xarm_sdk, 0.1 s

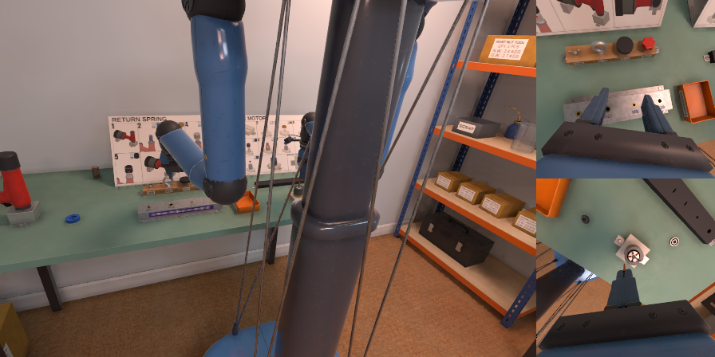R 383 -194 125, 1 0 -100, 77 -64 0, 1. L 440 280 141, 48 -13 -87, -26 -96 0, 58. Base. Camera -538 319 603, 84 -33 -43, -33 -94 8
right.set_servo_cartesian([383.2, -193.6, 124.7, 179.8, -0.4, 50.1])
right.set_gripper_position(12)
left.set_servo_cartesian([439.5, 280.2, 140.8, 179.9, -30.0, -15.3])
left.set_gripper_position(527)
base.move(0.0, 0.0, 0.0)

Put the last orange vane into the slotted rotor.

right.set_servo_cartesian([377.7, -202.9, 124.7, 179.7, -0.1, 31.9])
right.set_gripper_position(3)
left.set_servo_cartesian([439.6, 280.2, 140.7, 179.9, -30.0, -15.3])
base.move(0.1, 0.0, 0.0)
